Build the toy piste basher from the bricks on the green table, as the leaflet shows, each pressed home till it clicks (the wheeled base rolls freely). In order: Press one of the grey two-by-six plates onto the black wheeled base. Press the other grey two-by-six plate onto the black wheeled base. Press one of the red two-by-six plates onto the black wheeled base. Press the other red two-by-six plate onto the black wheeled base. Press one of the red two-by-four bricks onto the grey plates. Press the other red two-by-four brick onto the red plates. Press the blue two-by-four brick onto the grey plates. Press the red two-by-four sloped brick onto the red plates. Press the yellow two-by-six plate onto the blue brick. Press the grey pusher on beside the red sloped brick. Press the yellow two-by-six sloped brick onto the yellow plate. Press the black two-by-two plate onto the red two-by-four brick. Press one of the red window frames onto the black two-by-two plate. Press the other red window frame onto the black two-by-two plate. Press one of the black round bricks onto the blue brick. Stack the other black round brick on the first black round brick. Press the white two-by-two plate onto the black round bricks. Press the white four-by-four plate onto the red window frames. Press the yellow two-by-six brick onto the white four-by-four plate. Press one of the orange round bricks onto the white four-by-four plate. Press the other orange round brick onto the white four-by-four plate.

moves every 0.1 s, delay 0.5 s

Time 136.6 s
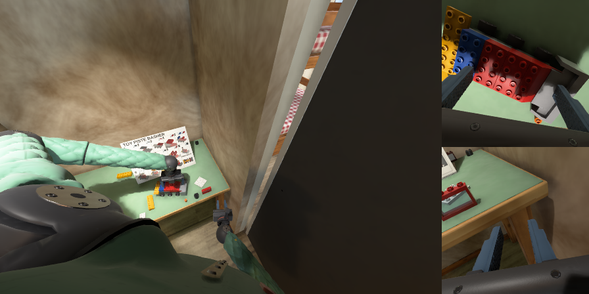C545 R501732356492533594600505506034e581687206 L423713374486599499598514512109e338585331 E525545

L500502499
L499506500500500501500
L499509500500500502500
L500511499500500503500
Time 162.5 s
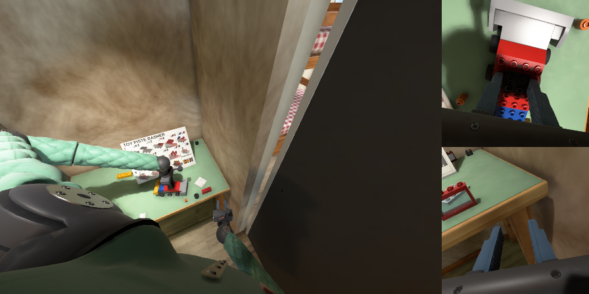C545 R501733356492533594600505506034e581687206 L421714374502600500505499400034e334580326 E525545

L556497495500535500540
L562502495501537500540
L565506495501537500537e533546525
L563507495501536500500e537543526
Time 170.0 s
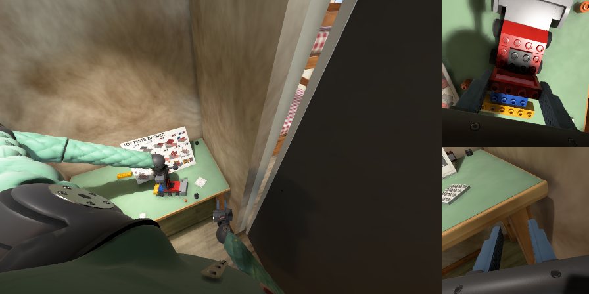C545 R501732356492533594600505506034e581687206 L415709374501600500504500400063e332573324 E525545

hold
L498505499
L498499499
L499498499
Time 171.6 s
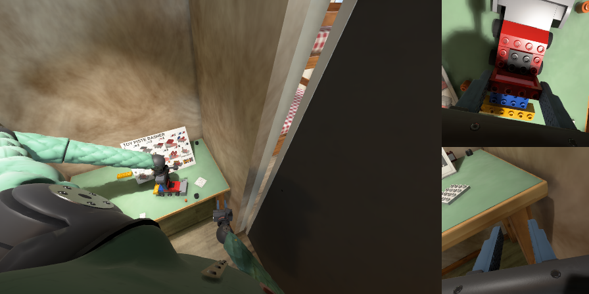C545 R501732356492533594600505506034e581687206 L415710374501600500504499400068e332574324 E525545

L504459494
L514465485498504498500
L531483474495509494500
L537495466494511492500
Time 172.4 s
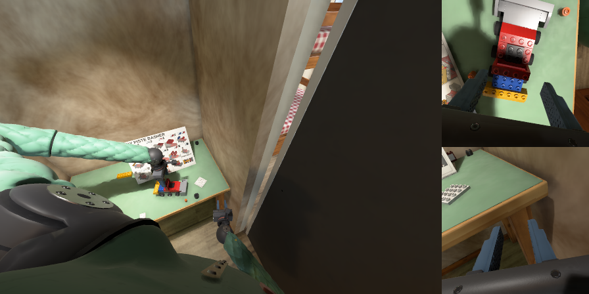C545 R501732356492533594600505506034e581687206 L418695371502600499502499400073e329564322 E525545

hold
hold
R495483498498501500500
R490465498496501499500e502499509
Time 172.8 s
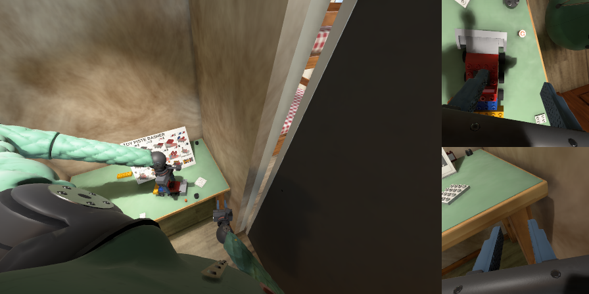C545 R501732356492533594600505506034e581687206 L430693358512599491488493401073e329565322 E525545

R489453499491503499500e503499518 L501498498
R492451500487504498500e500499523
R492455496486504498500e494500521
R494466492488503498500e491501516
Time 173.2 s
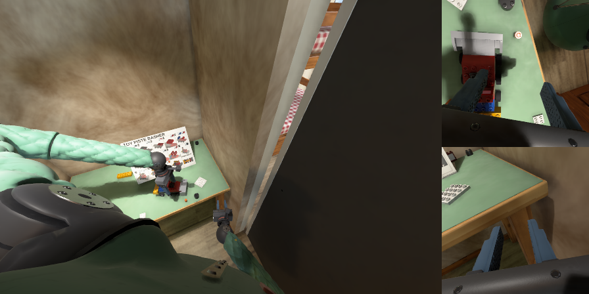C545 R500730356493534594600505506034e581687206 L430693358512599491488492401073e329565322 E525545

R497480493493502498500
R499492497497501499500
R500498498
hold
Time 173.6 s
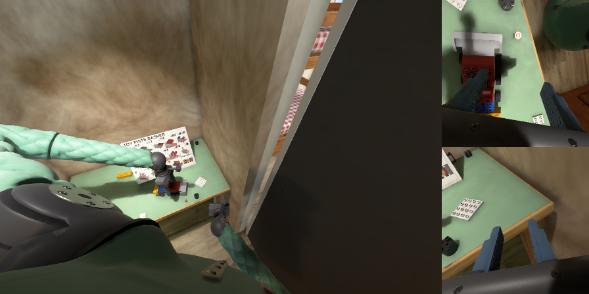C545 R496712355498548588600503501034e582687212 L430693358512599491488492401073e329565322 E525545

hold
hold
B502502500
B506508500
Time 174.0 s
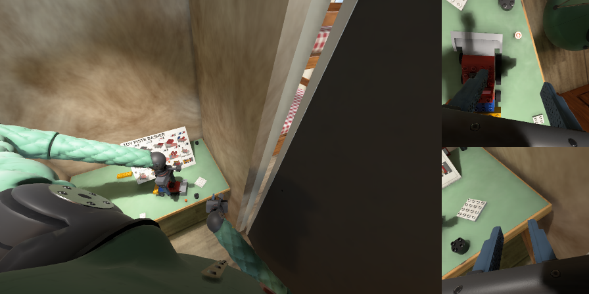C545 R495707354500554584600502499034e580687214 L430693358512599491488492401073e329565322 E525545

R500499500 B512516500
B519524499
L498501502499500500500 B525531499
B530537499
B532540499
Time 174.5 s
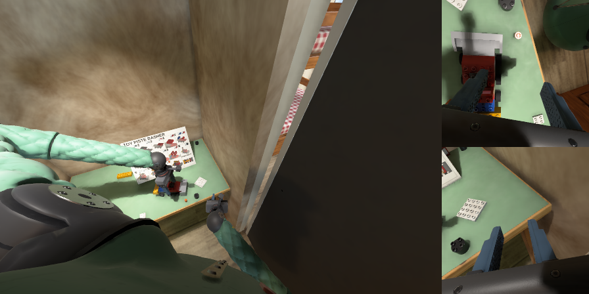C545 R495707354500554584600502499034e579687216 L430693358512599491488493401073e329565324 E525545

B534544499
B533543499
B531539500
B529536500
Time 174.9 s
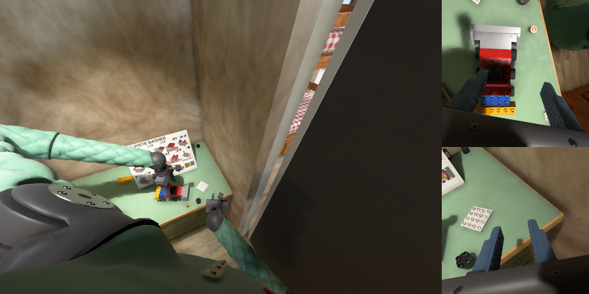C545 R494707355500554584600502499034e578688218 L429693359512599490488492401073e328566326 E525545

B523529499
B517522499
L502497497 B511514500
hold
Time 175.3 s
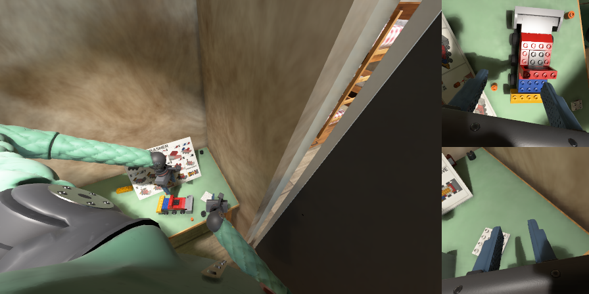C546 R495707353500554584600502499034e579687216 L430693358512599490488492401073e329565324 E525545

hold
hold
hold
hold
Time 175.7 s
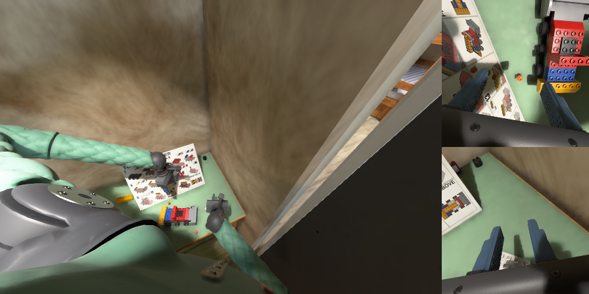C546 R496707352500554584600502499034e581687212 L430693357512599490488491401073e330565321 E525545

R499500501 L505492503500493502500
L512484504500484504500
R501498498 L521484506501475506500
L527490508502468507537
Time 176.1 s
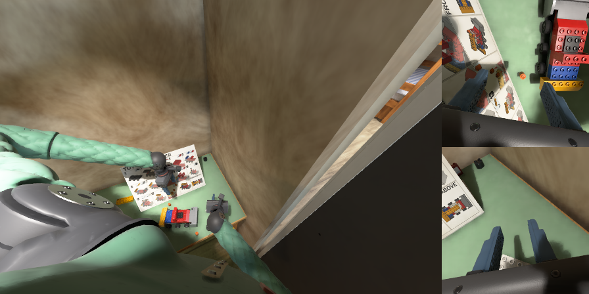C545 R495707353500554584600502499034e580687214 L430692358512599490488492401073e329565323 E525545

L529495509502465507500
L526498509502466507500
L520498508503472506500
L515498505503478504500
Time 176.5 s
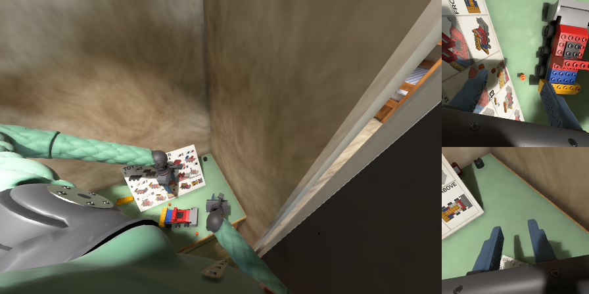C546 R495707353500554584600502499034e580687213 L433689359510599492503491400073e331567323 E525545

L508498501502488502500
hold
L501498498500500500500
hold
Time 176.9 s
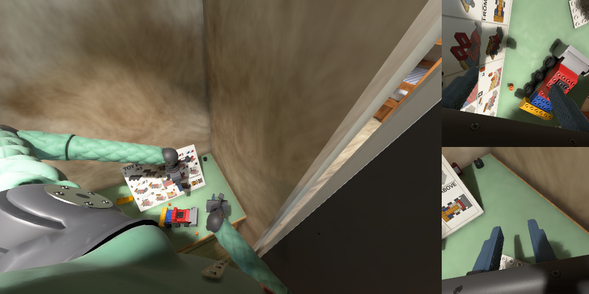C545 R495707353500554584600502499034e580687214 L444688363502600498549497413110e335581328 E525545

L500499499
Le501497503
hold
Le502493506
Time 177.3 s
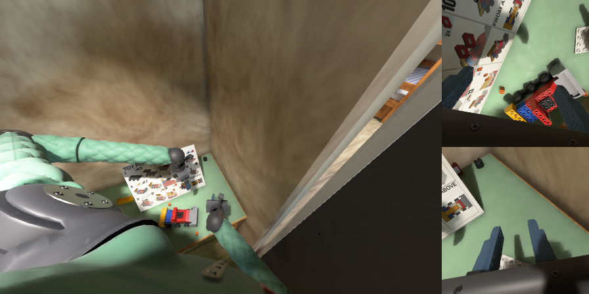C546 R495707353500554584600502499034e580687214 L447688364500600500562500422110e337583329 E525545

hold
Le503492507
hold
Le503492507
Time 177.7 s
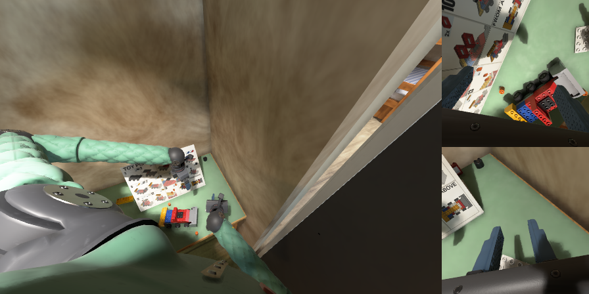C545 R495707353500554584600502499034e580687214 L446688364500600500562500421110e337583329 E525545

hold
Le502494505
hold
Le502494505
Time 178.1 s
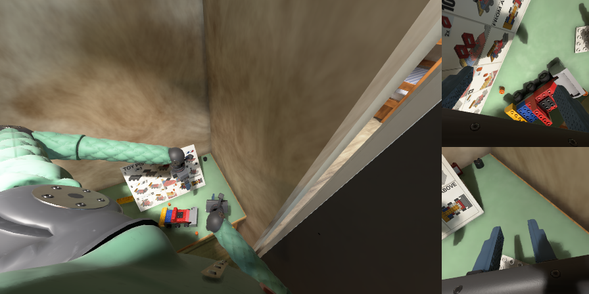C545 R495707353500554584600502499034e580687214 L447688364500600500562500421110e337579332 E525545

hold
Le503494506
hold
Le503493506
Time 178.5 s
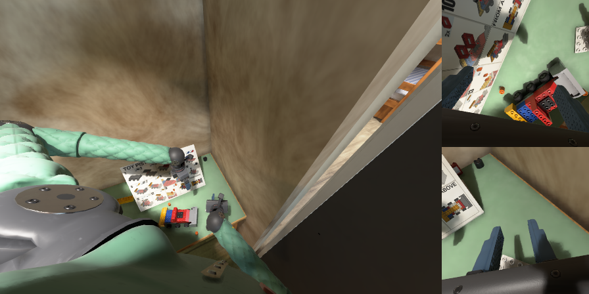C545 R495707353500554584600502499034e580687214 L446688364500600500562500421110e338577334 E525545

hold
Le503493506
hold
Le502494505
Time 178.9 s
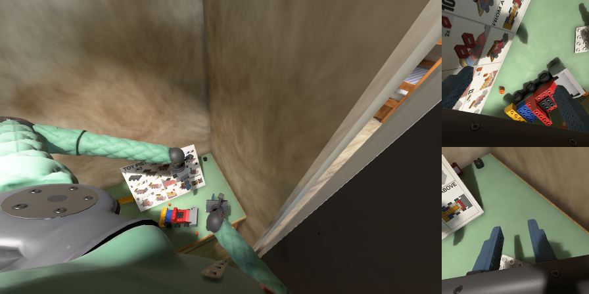C545 R495707353500554584600502499034e580687214 L446688364500600500562500421110e339575335 E525545

hold
hold
hold
L499484507500496499500
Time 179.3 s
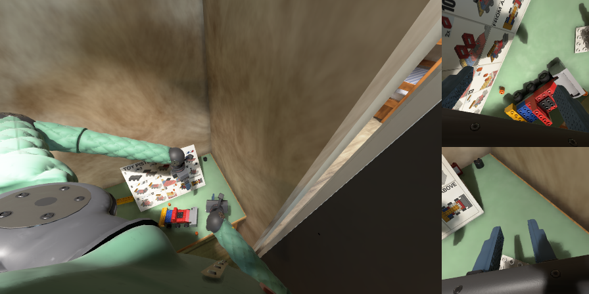C545 R495707353500554584600502499034e580687214 L446688364500600500562500421110e340572337 E525545

L497468516500492498500
L495455525501484495500
L495451530501476493500
L496451534500472491500
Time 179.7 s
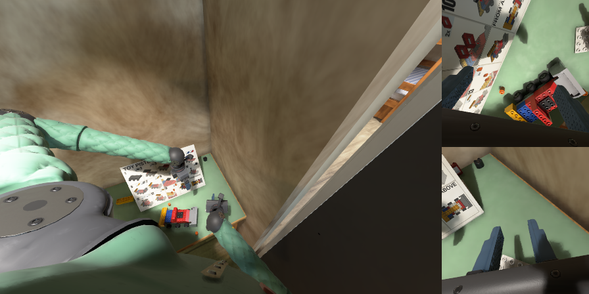C546 R495707353500554584600502499034e580687214 L446688364500600500562500421110e340571338 E525545

L498452538499472491500
L499457543498470491500
L501462549497468492500
L503474554496466496500
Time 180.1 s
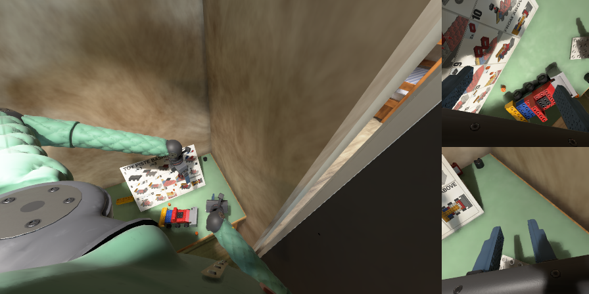C546 R495707353500554584600502499034e580687213 L445674372505600501574497433110e335564331 E525545

L505486558496464501500
L506504556497466505500e528511539
L506517555498467509500e534514544
L506529550500469510500e538518544
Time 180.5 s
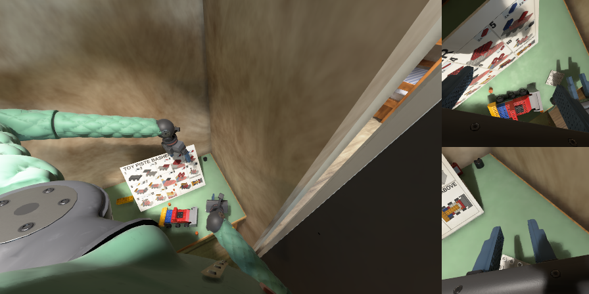C545 R495707353500554584600502499034e580687214 L444658387516599503592486464110e332560328 E525545

L505538544501472510500e539521541
L504542536502479509500
L504542530502486507500
L503538519502494504500
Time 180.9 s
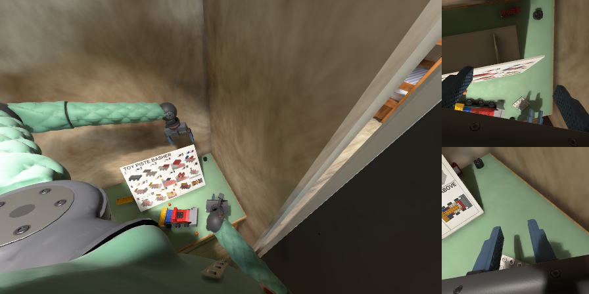C545 R495707353500554584600502499034e580687214 L445652410514599505598485513110e339563337 E525545

L502531510501498502500
L501518503
hold
hold
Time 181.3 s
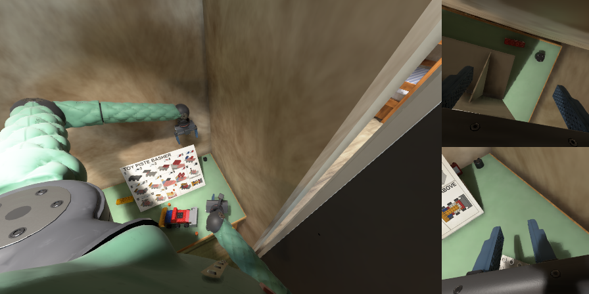C546 R495707353500554584600502499034e580687213 L447669431497600507585498553110e356572355 E525545

hold
hold
hold
L500509500501502501500
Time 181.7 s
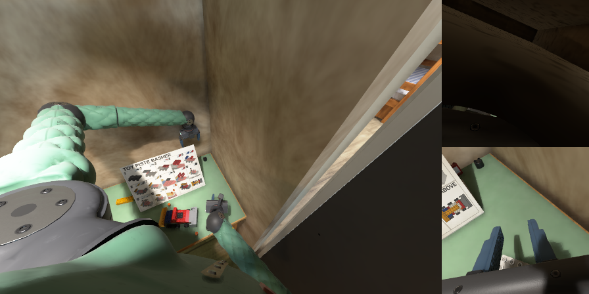C546 R495707352500554584600502499034e580687213 L448680436495600508583500556110e360576358 E525545

L500520501502504501500
L501530501e514512509
L500535500e515514509
L501540498e517518509
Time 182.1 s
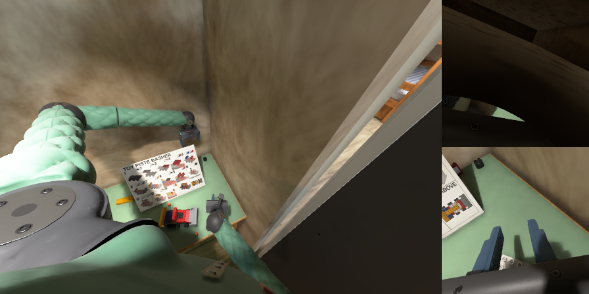C546 R495707353500554584600502499034e580687213 L448680436495600508583500556110e360576358 E525545

L500541498e516520507
L500538499e516519507
L500535498
L500528498
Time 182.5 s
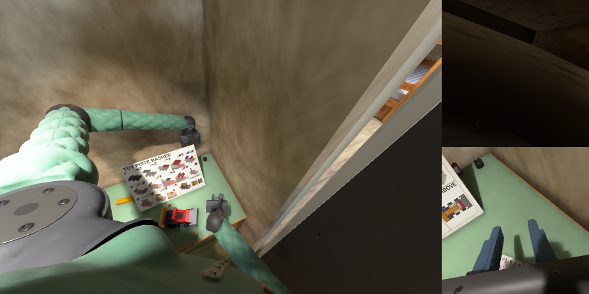C546 R495707353500554584600502499034e580687213 L448692437494599510585500553110e364580360 E525545

L500521498
L500509499
hold
L501498499
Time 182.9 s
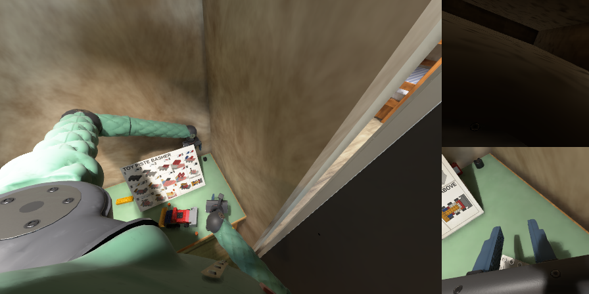C546 R495707353500554584600502499034e580687213 L448709437494599510585500553110e369587362 E525545

hold
L501501499
L501512498
L500522498
